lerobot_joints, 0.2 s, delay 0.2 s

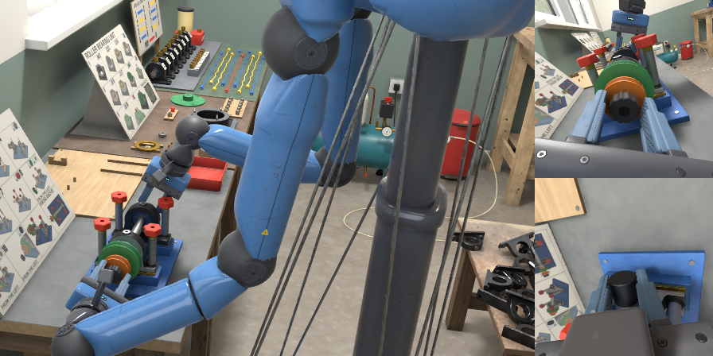R joints -15 -10 115 -2 -81 95, 455 -123 77, 42 8 -91, -89 -16 -42, 31. L joints 28 2 65 83 -106 38, 409 150 74, 18 -98 0, -87 -16 -47, 43. Torso joints 717. Base. Camera -112 1217 832, 20 -89 -41, -96 -25 9
{"right_j1.pos": -15.0, "right_j2.pos": -9.7, "right_j3.pos": 115.2, "right_j4.pos": -2.0, "right_j5.pos": -80.6, "right_j6.pos": 94.7, "right_grip.pos": 33, "left_j1.pos": 28.0, "left_j2.pos": 2.0, "left_j3.pos": 65.0, "left_j4.pos": 82.9, "left_j5.pos": -106.3, "left_j6.pos": 38.2, "left_grip.pos": 45, "t1.pos": 717.4, "forward.pos": 0.0, "left.pos": 0.0, "turn_left.pos": 0.0}

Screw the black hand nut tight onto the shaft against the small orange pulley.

{"right_j1.pos": -15.2, "right_j2.pos": -9.6, "right_j3.pos": 115.1, "right_j4.pos": -1.9, "right_j5.pos": -80.6, "right_j6.pos": 94.7, "right_grip.pos": 0, "left_j1.pos": 28.0, "left_j2.pos": 2.0, "left_j3.pos": 64.8, "left_j4.pos": 83.1, "left_j5.pos": -106.3, "left_j6.pos": 91.4, "left_grip.pos": 45, "t1.pos": 717.3, "forward.pos": 0.0, "left.pos": 0.1, "turn_left.pos": 0.0}
